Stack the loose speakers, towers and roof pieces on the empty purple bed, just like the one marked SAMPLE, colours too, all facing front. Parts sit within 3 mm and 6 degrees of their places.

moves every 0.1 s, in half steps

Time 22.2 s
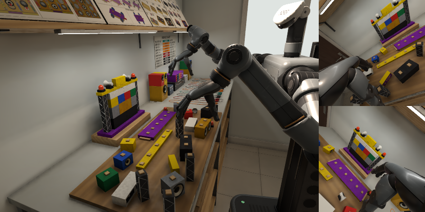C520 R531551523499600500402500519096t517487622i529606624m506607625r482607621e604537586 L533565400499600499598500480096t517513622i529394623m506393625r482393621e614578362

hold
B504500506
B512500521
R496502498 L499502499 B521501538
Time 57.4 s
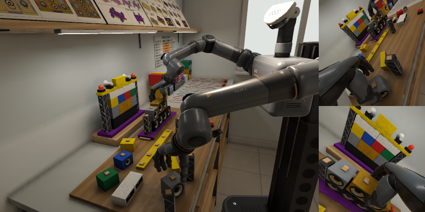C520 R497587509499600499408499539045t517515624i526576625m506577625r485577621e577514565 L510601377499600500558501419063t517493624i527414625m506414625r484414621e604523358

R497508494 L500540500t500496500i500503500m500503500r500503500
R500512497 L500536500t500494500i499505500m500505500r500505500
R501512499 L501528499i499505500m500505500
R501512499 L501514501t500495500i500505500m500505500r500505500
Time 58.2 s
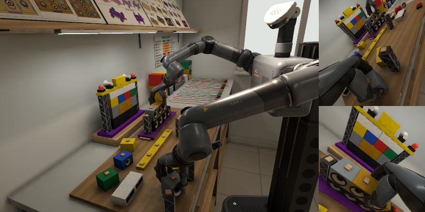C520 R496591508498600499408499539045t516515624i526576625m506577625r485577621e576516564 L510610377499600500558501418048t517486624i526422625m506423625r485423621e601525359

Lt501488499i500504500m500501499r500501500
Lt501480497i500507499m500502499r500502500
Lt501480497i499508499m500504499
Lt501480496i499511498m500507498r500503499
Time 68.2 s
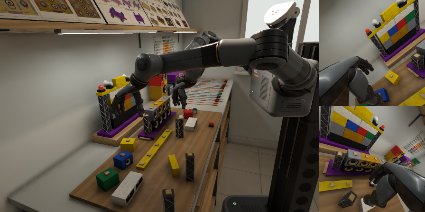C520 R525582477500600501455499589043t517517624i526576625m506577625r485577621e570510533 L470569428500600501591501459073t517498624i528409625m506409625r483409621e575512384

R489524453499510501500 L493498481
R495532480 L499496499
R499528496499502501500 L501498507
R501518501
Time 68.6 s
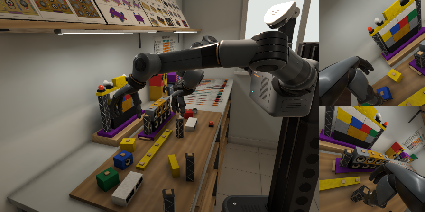C520 R523588470500600500460500591043t517517624i526576625m506577625r485577621e568516524 L469568425499600500591501459073t517498624i528409625m506409625r483409621e575513384

R500508500 L501500499
R499504499
hold
hold
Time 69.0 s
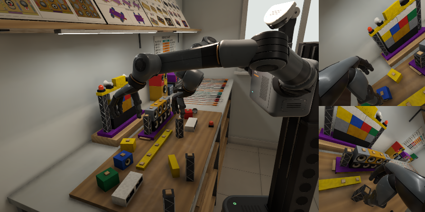C520 R523590470499600500460500592043t517517624i526576625m506577625r485577621e568516524 L469568425499600500591501459073t517498624i528409625m506409625r483409621e575513384

hold
hold
R501514501500498500500
R501528501499496501500
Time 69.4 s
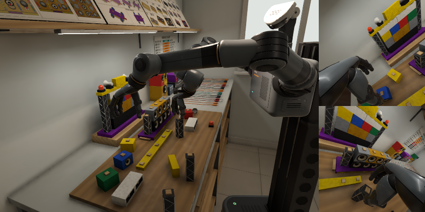C520 R523592470499600500459500591043t517517624i526576625m506577625r485577621e568517524 L469568425499600500591501459073t517498624i528409625m506409625r483409621e575513384

R501538501
R501540501t500503500i500497500m500497500r500497500
R501538499t500505500i500495500m500495500r500495500
R500528500501500501500t500505500i500495500m500495500
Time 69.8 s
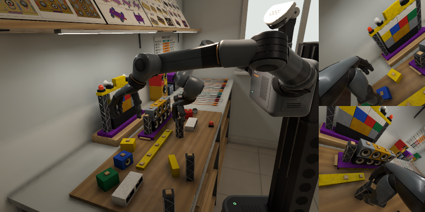C520 R523600470499600499458500591036t517520624i526573625m506573625r485573621e567521524 L469568426499600500591501459073t517498624i528409625m506409625r483409621e575513384

R500516500t500505500i500495500m500495500r500495500
Ri500498500m500499500
Rt500509498i500495499m500498499
Rt500504500i500496500m500496500r500496500
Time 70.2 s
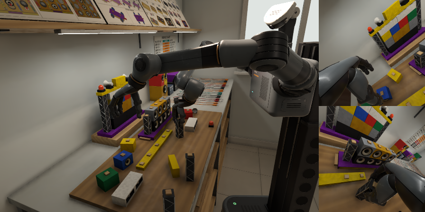C520 R523601470498600500458499591028t517526623i526569625m506570624r485570621e566522523 L469568425499600500591501459073t517498624i528409625m506409625r483409621e575513384

Rt500499500i500499500r500495500
Rt501503500i500498500m500499500
Rt501512497i500495498m500500499
Rt502520495i499492498m500498499
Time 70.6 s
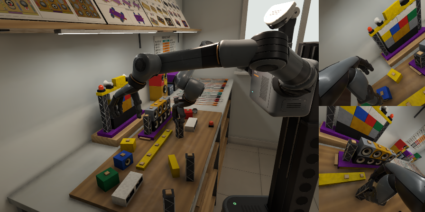C520 R523601470498600500458499591026t517526623i525568624m506570624r486565621e566522523 L469568425499600500591501459073t517498624i528409625m506409625r483409621e575513384

Ri499491498m500496499
R500498500i499489497m500494498r500499500 L501498501
R500486500i499488497m500493498r500498500 L509492497
R501470501 L519486491
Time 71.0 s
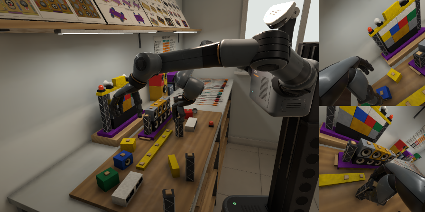C520 R523599470498600500458499591025t517528623i525569625m506570624r486564621e567521524 L470567425500600500591500459073t517498624i528409625m506409625r483409621e576513384

R503450500 L540492481
R501436501 L560502476
R500430500 L557508476e546490462
R501432499 L541508483
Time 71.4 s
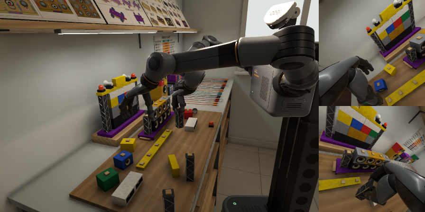C520 R523585470498600500458499591025t517528623i525569625m506570624r486563621e569515525 L482568420499600500591501460073t517498624i528409625m506409625r483409621e585511375

R499448501 L520504492
R499464501
R499482501
R500494500
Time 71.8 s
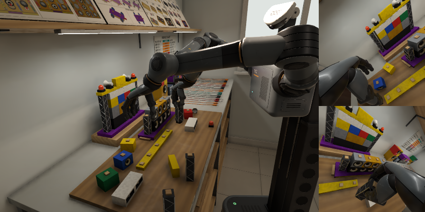C520 R523579470498600500458499591025t517528623i525568625m506570624r486563621e570511526 L483568420499600500591501459073t517498624i528409625m506409625r483409621e587510374

L503500500
hold
B500500499
B500500490
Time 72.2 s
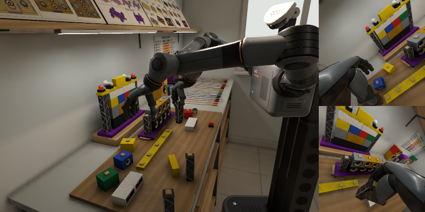C520 R523579470498600500458499591025t517528623i525568625m506570624r486563621e570511526 L483568420499600500591501459073t517498624i528409625m506409625r483409621e587510373

B500500474
R498500504 L498500504 B500500456
R500500508 B500500443
R500500508 L498500510 B500500436
